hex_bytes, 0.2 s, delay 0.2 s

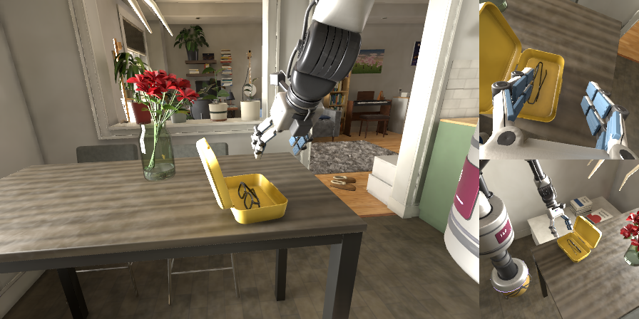R 88 150 550, -18 74 64, 97 0 26, 90. Camera 321, -1 31 95, 100 2 0

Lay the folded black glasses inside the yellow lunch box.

done
